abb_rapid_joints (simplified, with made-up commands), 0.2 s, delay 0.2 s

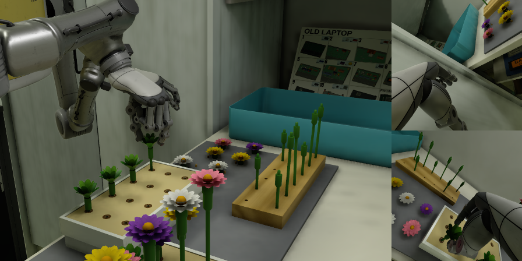R joints 62 63 -55 131 -130 99 -88, 507 -203 142, 0 0 -100, 95 -31 0, 21, tips 14 24 134, 16 75 135, 7 48 72, -11 46 63. L joints -1 7 -45 139 -51 -110 25, 396 206 72, 11 37 -92, -95 -24 -21, 104, tips 9 10 133, 25 -112 135, 6 -113 135, -11 -113 131. Torso joints 712. Base. Camera 769 -1013 459, -19 92 -34, 98 20 -1
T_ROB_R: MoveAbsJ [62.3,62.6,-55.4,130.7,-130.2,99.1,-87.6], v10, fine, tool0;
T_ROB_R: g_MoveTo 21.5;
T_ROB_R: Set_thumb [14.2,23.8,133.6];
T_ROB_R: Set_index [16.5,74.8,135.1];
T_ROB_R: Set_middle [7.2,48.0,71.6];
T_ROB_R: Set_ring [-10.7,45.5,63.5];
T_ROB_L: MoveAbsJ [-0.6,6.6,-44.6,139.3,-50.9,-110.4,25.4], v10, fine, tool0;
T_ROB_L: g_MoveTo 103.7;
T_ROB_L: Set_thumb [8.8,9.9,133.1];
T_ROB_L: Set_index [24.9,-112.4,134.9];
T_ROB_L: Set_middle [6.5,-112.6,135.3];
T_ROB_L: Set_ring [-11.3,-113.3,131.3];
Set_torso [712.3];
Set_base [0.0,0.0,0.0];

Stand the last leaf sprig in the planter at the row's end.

T_ROB_R: MoveAbsJ [62.0,62.5,-55.7,130.8,-130.7,99.0,-87.5], v10, fine, tool0;
T_ROB_R: g_MoveTo 6.8;
T_ROB_R: Set_thumb [12.7,29.0,132.6];
T_ROB_R: Set_index [17.3,70.4,134.4];
T_ROB_R: Set_middle [7.2,48.1,71.5];
T_ROB_R: Set_ring [-10.7,45.6,63.5];
Set_base [-0.1,0.0,0.0];
